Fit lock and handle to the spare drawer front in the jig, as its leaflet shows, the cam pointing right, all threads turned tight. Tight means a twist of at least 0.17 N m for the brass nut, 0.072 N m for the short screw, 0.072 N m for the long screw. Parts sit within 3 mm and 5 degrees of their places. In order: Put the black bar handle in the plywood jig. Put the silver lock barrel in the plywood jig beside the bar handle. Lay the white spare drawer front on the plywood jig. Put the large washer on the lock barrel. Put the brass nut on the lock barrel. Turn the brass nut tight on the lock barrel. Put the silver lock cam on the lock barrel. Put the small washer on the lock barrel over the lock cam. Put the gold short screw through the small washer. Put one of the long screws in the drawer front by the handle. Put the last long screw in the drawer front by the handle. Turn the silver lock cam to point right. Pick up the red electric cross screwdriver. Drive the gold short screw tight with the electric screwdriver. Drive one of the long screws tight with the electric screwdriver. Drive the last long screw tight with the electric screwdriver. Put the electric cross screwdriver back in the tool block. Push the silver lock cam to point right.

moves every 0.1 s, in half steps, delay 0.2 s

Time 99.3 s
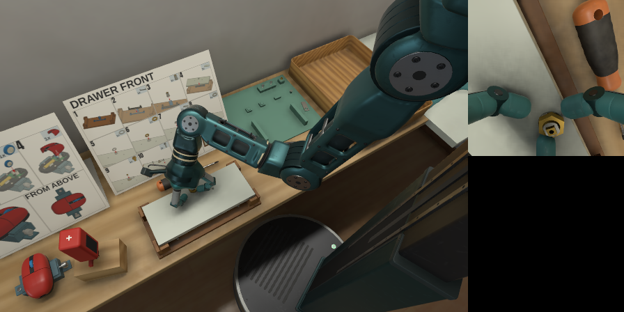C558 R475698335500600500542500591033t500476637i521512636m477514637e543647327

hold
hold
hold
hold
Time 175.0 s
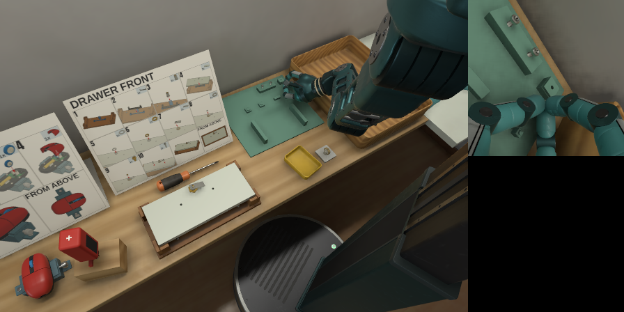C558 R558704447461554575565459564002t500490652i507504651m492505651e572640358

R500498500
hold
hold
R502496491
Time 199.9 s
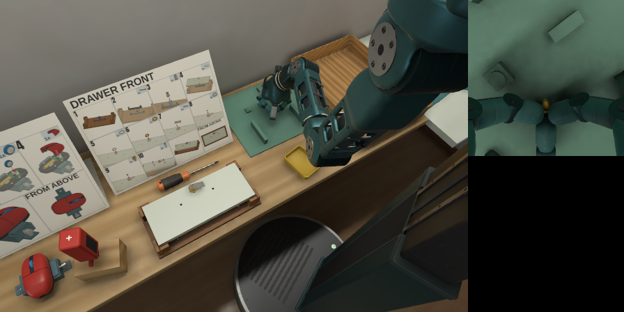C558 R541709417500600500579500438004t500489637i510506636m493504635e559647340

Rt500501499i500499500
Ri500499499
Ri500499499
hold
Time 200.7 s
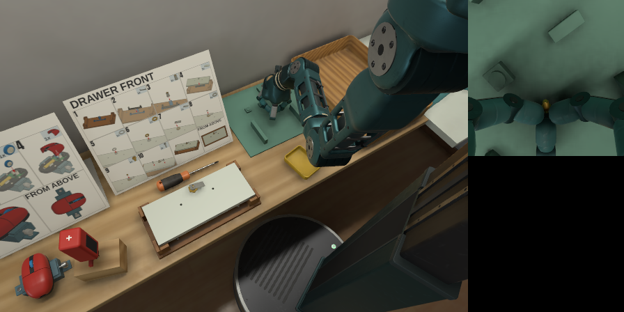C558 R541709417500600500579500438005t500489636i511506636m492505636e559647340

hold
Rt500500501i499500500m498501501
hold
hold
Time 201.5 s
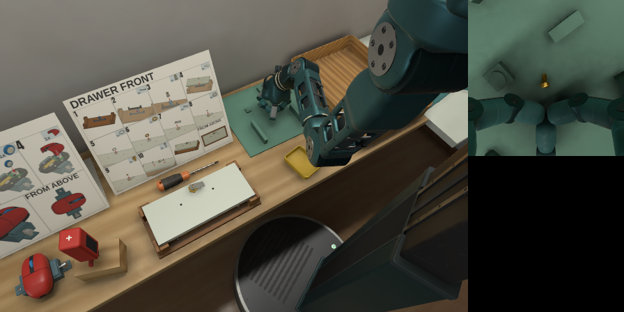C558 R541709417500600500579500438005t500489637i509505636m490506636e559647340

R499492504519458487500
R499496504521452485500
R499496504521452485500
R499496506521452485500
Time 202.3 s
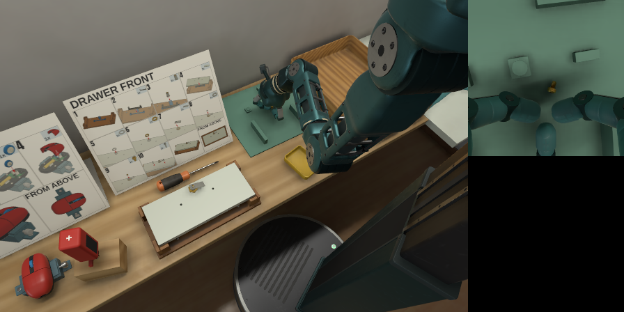C558 R541706420510596526599494486013t500485637i513507636m487508636e559648336

R501498504519452485500
R501498506519452485500
R502498508519456487500
R501500504512472491500
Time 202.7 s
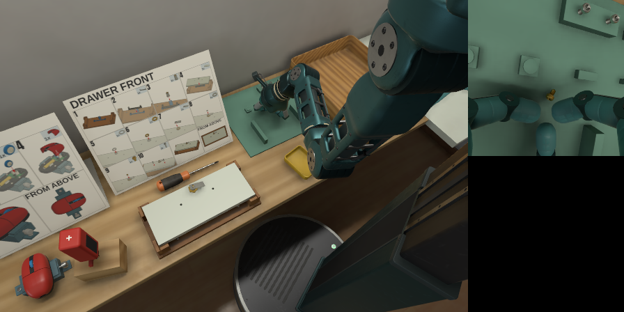C558 R542706421508590543597483519013t500485637i513508636m487508636e559648333

hold
hold
hold
R499504506502502500500
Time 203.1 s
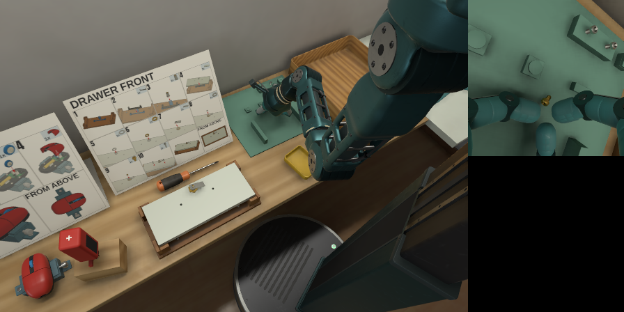C558 R542706422503585553589474537013t500485637i513508636m487508636e559649332

R500510510
R500514510
R500514510
R500512508
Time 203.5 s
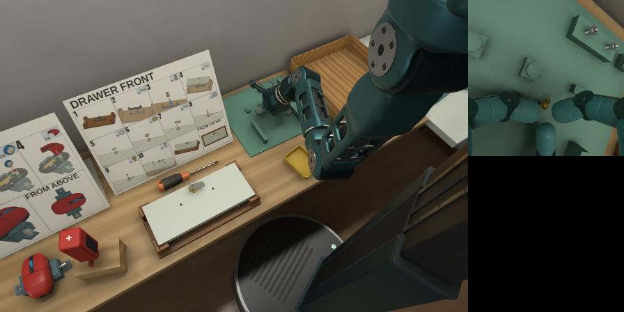C558 R542707423504584553589473536013t500485637i513508636m487508636e559648333

R499510506
R501508506
R501508504
hold
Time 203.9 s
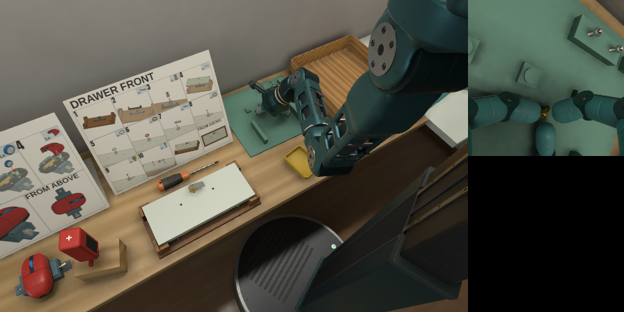C558 R542709425504584553589473536013t500485637i513508636m487508636e559648335

hold
R499504502496500501500
R500502502492500502500
R500502502492500502500m500500501
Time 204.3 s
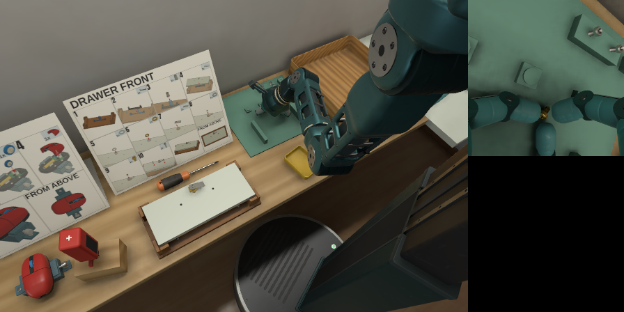C558 R542710425505585553589473536013t500485637i513508636m487507636e559648336

R500504502494500501500m500500501
hold
Rm500500501
hold
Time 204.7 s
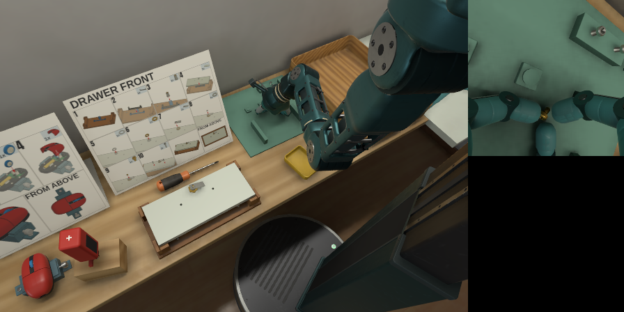C558 R542710425504587549590476537013t500485637i513508636m487507636e559647338

Rt500499500
hold
R500500502
R499498502
R499498504
R499500504m499500501
R500502502m499500500
R502504500m500500499
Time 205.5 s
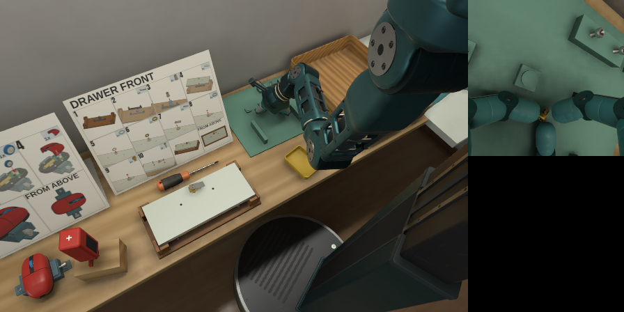C558 R542710426504587549590476537014t500484637i513508636m487507637e559647339

hold
R500502500
Rt500501500
hold
Rt500503500i498499500m501499501
R500502500t500505500i496498500m503498501
Rt500505500i496498500
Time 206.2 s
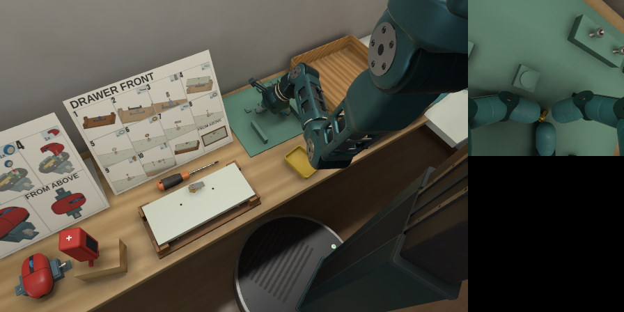C558 R542710426504587549590476537013t500485636i513508636m488507636e559647339

Rt500505500i496498500m504497500
Rt500499500i496498500m500500499
Ri496498500
Rt500501499i499500499m501499499
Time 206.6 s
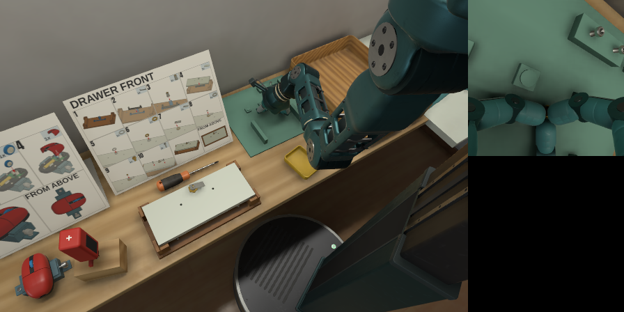C558 R542710426504587549590476537004t500491636i509505636m490506637e559647339

Rt500504498i497498497m504497498
Rt500505498i497498497m506497497
hold
Ri496498497
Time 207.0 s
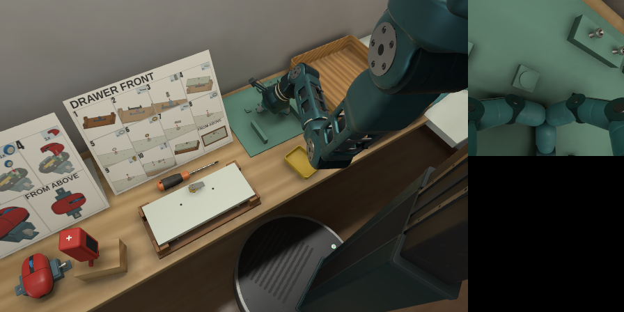C558 R542710426504587549590476537002t500491636i507504636m491505636e559647339

Rt500504498i495497497m505497497
R500500500t500504497i495497496m506497496
R500498500t500505497i494497496m507496495
R500496500t500504497i495497497m506497496
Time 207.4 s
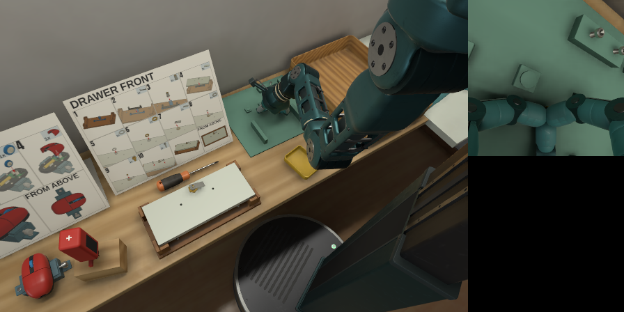C558 R542710426504587549590476537001t500492636i507504635m492505636e559647339

R500494502t500503498i496498498m505497497
R500494500
R500492500
Rm505497496
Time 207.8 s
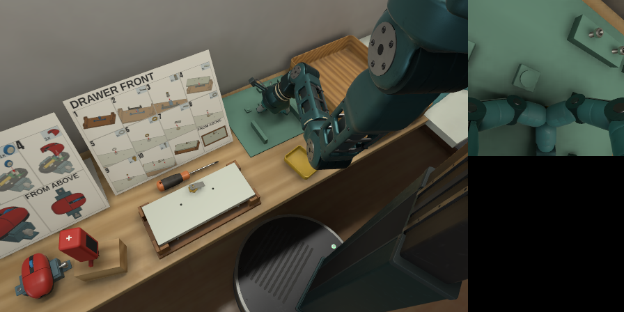C558 R542709426504587549590476537001t500492636i507504636m492505636e559647339

hold
hold
hold
hold
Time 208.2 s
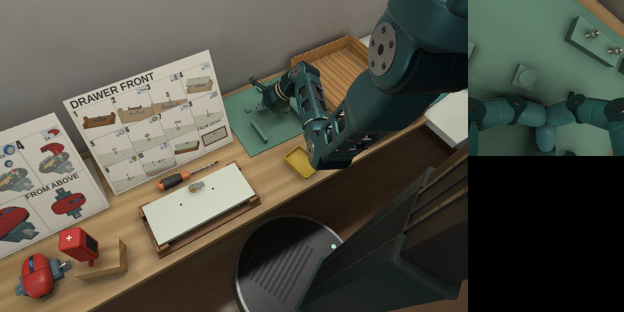C558 R542708426504587549590476537001t500492636i507504636m492505637e559647339

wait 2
R498498500495510505500
R498498499492518508500
R497498497490522509500
R497498495488522509500
R497498497488522509500
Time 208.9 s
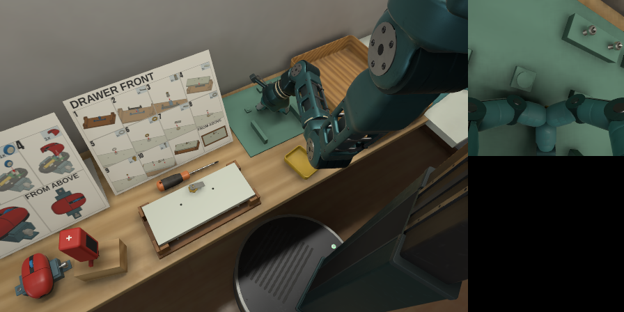C558 R542708426504589545593480530001t500492636i507504636m492505637e559647339

R497500497488522511500
R497498497490522511500
R497498497490522509500
R498498499490522509500
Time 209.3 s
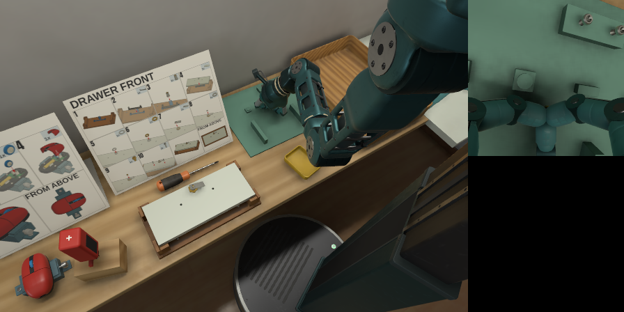C558 R541708424504593536598490516001t500492636i507504636m492505637e559647340

R496498499488522509500
R497498497488522511500
R497498497490520509500
R499500496493514506500i497498498m505497495
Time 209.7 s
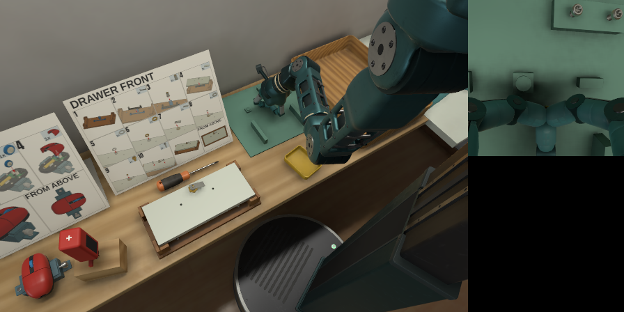C558 R540708424503596528600497500001t500492636i507504636m492505636e559647342

hold
hold
hold
R500494500
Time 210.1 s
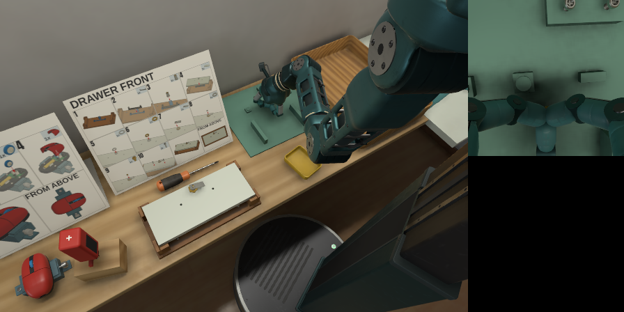C558 R540708423502597524600500492001t500492636i507504636m492505636e559647342

R498482499
R490460486504498501500
R477440466507494502500
R461436442514486505500m506497495
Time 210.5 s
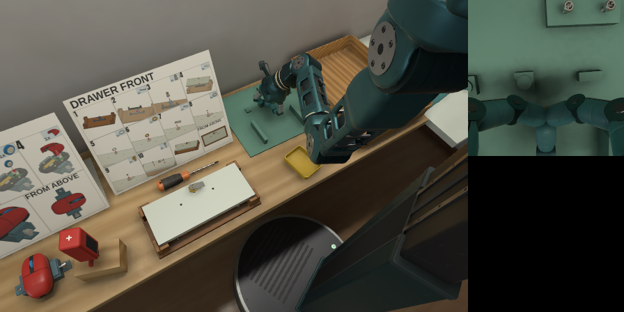C558 R540705423501597524600501492001t500492636i507504636m492505636e559647342

R447444420520476507500i496497497m507496494
R440458406521470509500t500504498m507496493
R435468403519466510500i495497497m508496493
R432476401511462510500
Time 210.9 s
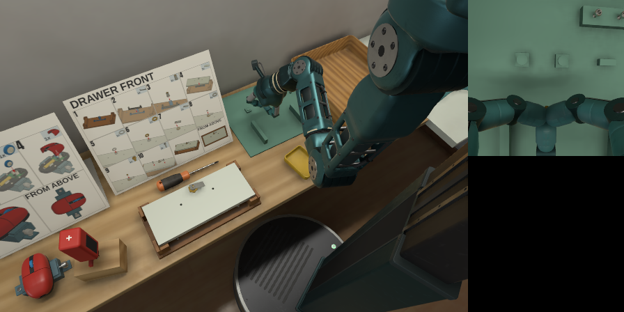C558 R530692410494593535600505505001t500492636i507504636m492505636e559649328

R433482403504460507500
R433488403497458503500t500504497
R431492404494458499500
R430494402493458498500
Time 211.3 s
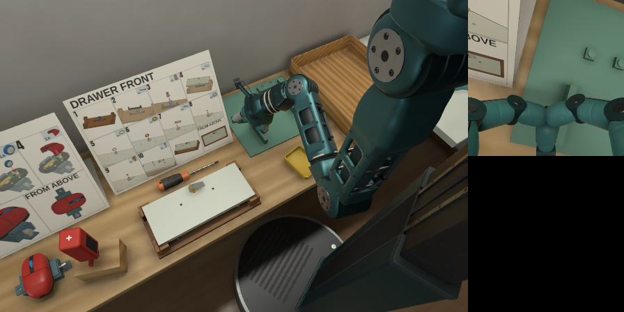C558 R518688392481590539596508528001t500492636i507504636m492505636e562649312

R430498402493458498500
R430500402491460498500
R430502402491462496500
R429504402487466491500
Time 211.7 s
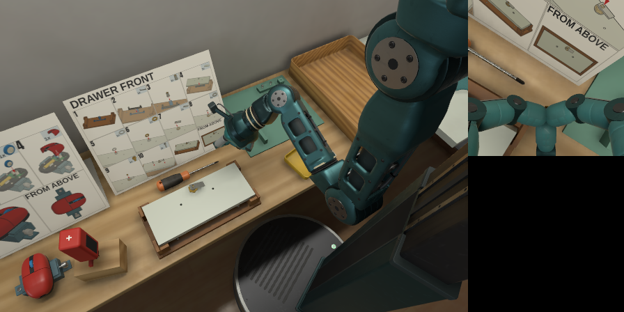C558 R501686369471592527581508558001t500492636i507504636m492505636e566648309

R427506405485470479500
R425510405480478462500
R424512408479484448500
R427514413482492436500
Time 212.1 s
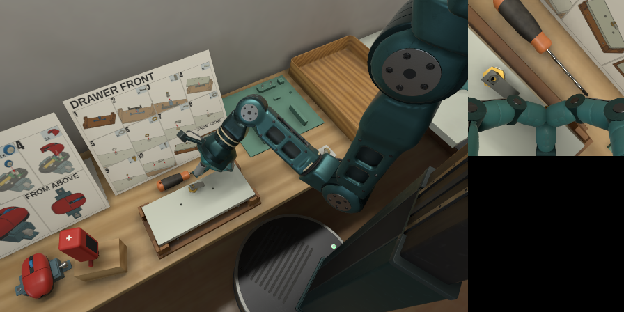C558 R488687351475596514568507573001t500492636i507504636m492505636e565649316

R433514420487498431500
R450512438492502444500
R467510457495502462500
R484506477497502480500
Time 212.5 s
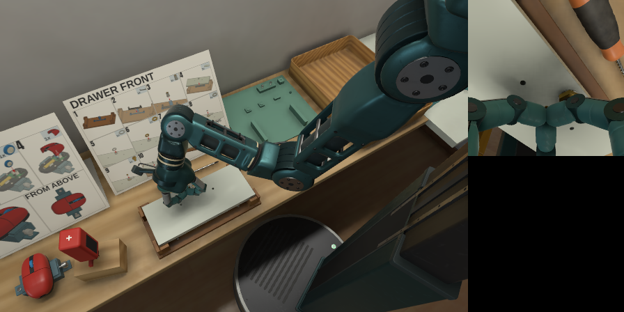C558 R473691330522597501561485578001t500492636i507504636m492505636e537646327

hold
Rt500503498i496497497m507496493
Ri498498498m506497494
Ri498498498
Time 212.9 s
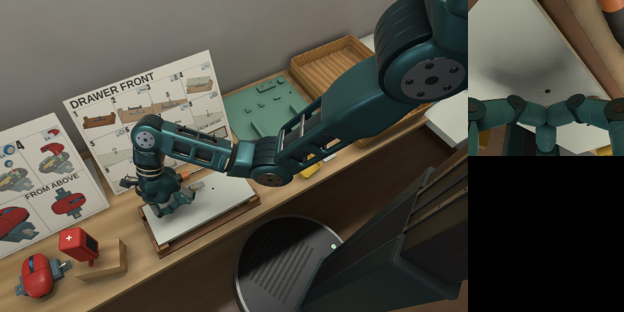C558 R471692326535594500560478577001t500492636i507504636m492505636e525642327

Ri498498498
R498504500499500504500
R499512502498500509500
R501516504498500507500
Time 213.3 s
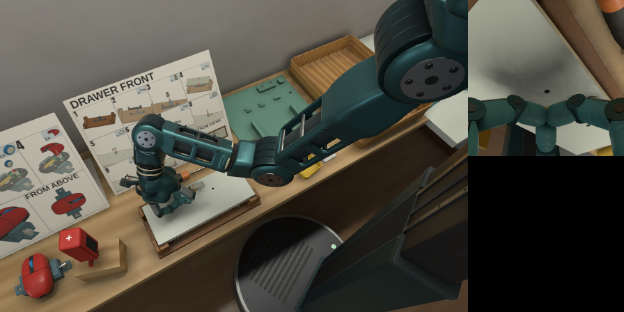C558 R470692326534594499560479577001t500492636i507504636m492505636e525642327

R500514502
R500510500
R500510500500500502500
R500508500
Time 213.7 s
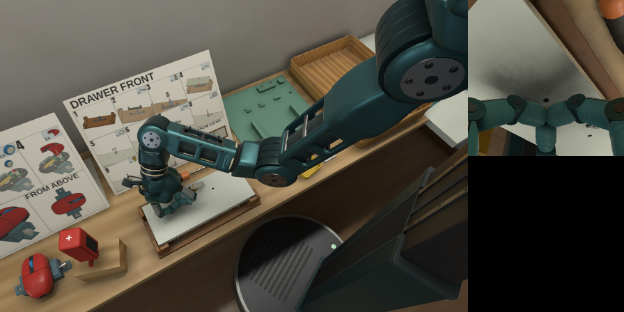C558 R470695327531595498561482577001t500492636i507504636m492505636e527643327

hold
hold
hold
hold
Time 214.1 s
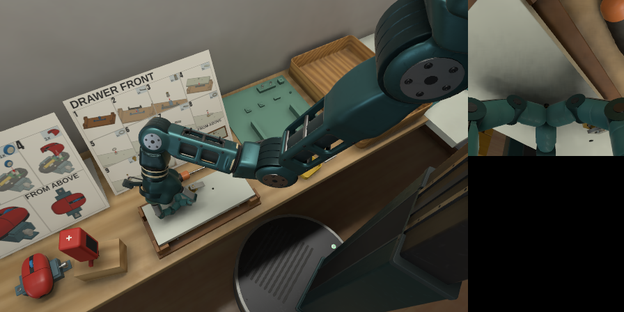C558 R470696327530595498561482577001t500492636i507504636m492505636e528643327

R500502498
R501504498
R502504500
R500504500
hold
R500502500
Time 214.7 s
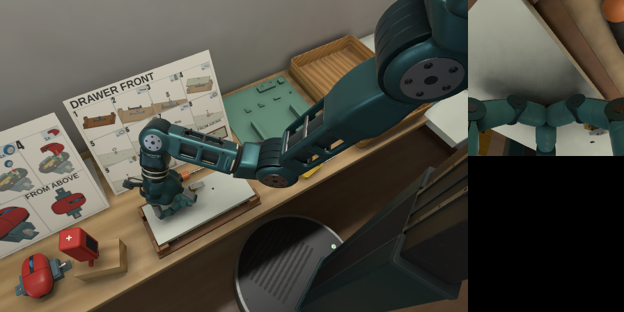C558 R470697326530595498561482577001t500492636i507504636m492505636e528643327

R500504500
hold
hold
hold
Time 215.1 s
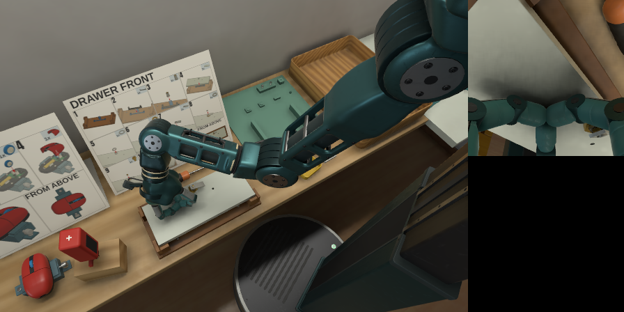C558 R470697327530595498561482577001t500492636i507504636m492505636e528643327

Rt500501499i499499499m503499497
Rt500500501i499500500m501500500
Rt500499500i501501500m499501500
Rt500498500i502501500m498501500
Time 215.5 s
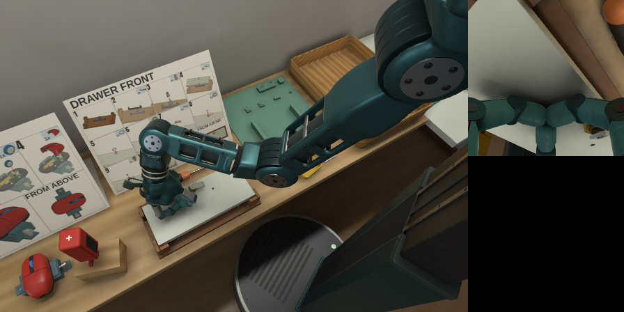C558 R470697327530595498561482577001t500492636i507504636m492505636e528643327

Rt500497500i502501500m497502500
Rt500494500i505503500m495503500
hold
Ri504502501m498501501
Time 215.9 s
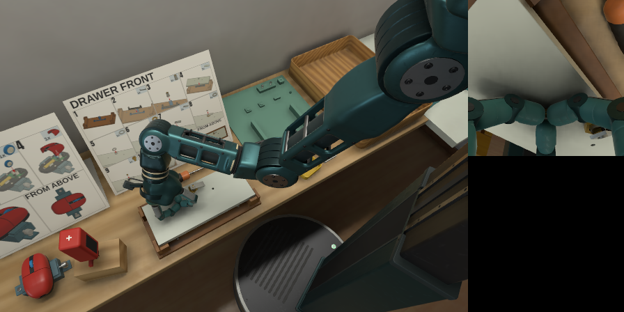C558 R470697326530595498561482577006t500489637i509505636m490506636e528643327

hold
Rt500499500
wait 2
R500498500499500506500
R502498500499500515500
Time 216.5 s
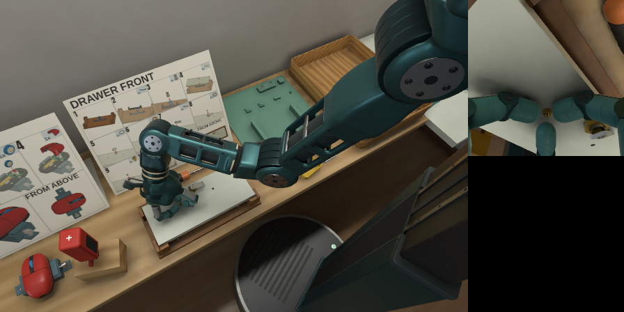C558 R470697326530595498561482577014t500484636i514508637m487508637e528643327

R504498501501500522500
R502500501503500530500
R502500501501500531500
R502500501500500527500
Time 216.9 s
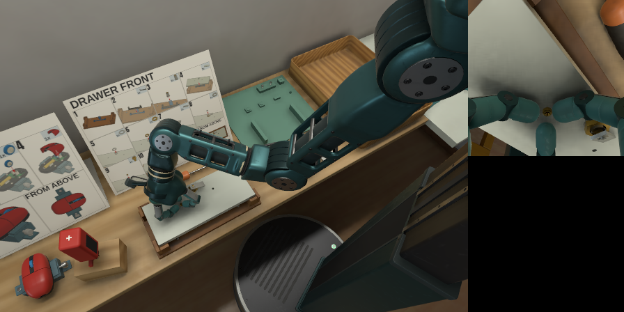C558 R470697327519598499562489577014t500484636i514508637m487508637e533645326

R502502500500500518500
R500504500500500510500
R500504500
R500504500500500502500
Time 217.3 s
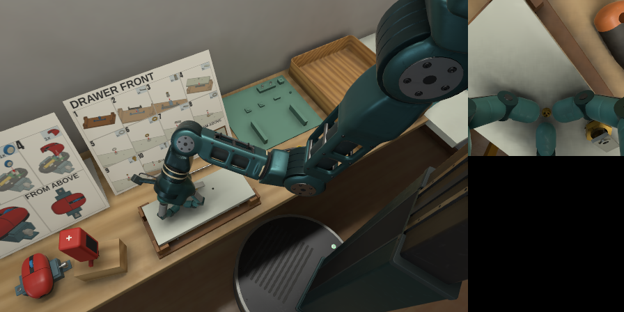C558 R470697327502600500563499577014t500484636i514508637m487508637e543648324

hold
R500502500
hold
hold
